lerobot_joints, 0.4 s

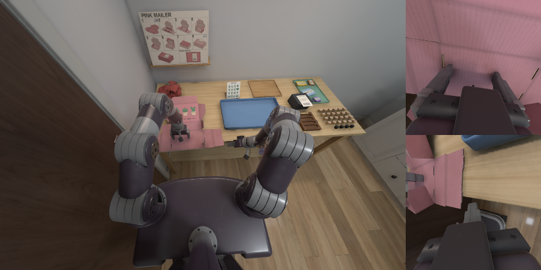R joints 28 46 54 74 84 43 -120, 423 -212 802, 32 59 -74, 28 -80 -53, 0. L joints -10 54 25 79 -2 19 12, 495 116 815, 6 0 -100, 1 -100 0, 94. Torso joints 761. Base. Camera 9 -5 1622, 52 -3 -85, -6 -100 0
{"right_j1.pos": 28.0, "right_j2.pos": 46.4, "right_j3.pos": 53.6, "right_j4.pos": 73.6, "right_j5.pos": 83.6, "right_j6.pos": 42.8, "right_j7.pos": -119.5, "right_grip.pos": 0, "left_j1.pos": -9.7, "left_j2.pos": 54.0, "left_j3.pos": 24.7, "left_j4.pos": 78.6, "left_j5.pos": -1.7, "left_j6.pos": 19.3, "left_j7.pos": 11.8, "left_grip.pos": 100, "t1.pos": 761.2, "forward.pos": 0.0, "left.pos": 0.0, "turn_left.pos": 0.0}

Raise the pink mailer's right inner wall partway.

{"right_j1.pos": 22.5, "right_j2.pos": 51.8, "right_j3.pos": 57.4, "right_j4.pos": 67.2, "right_j5.pos": 92.4, "right_j6.pos": 41.9, "right_j7.pos": -123.6, "right_grip.pos": 0, "left_j1.pos": -9.8, "left_j2.pos": 54.9, "left_j3.pos": 25.1, "left_j4.pos": 78.3, "left_j5.pos": -1.9, "left_j6.pos": 18.6, "left_j7.pos": 11.6, "left_grip.pos": 100, "t1.pos": 760.7, "forward.pos": -0.1, "left.pos": 0.0, "turn_left.pos": 0.0}
